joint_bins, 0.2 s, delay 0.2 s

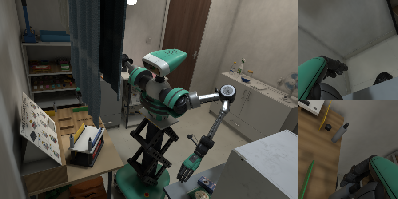R joints 46 108 -78 93 84 -22 28, 342 -657 116, -1 -1 -100, 87 -49 0, 17, tips 14 29 125, 24 60 126, 6 62 125, -10 40 62, -21 40 56. L joints 61 147 -99 135 113 -20 -32, 171 482 151, -5 0 -100, -100 -1 5, 96, tips 15 12 123, 21 -106 124, 4 -106 125, -13 -107 122, -28 -104 102. Torso joints 313. Base. Camera 908 877 1014, -60 -65 -47, -77 62 13

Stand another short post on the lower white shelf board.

128 130 131 137 117 124 143 6 128 128 128 128 128 128 128 128 128 128 129 127 128 129 127 128 128 128 128 128 128 128 255 128 128 128 128 128 128 128 128 128 128 128 128 128 128 128 128 128 128 128
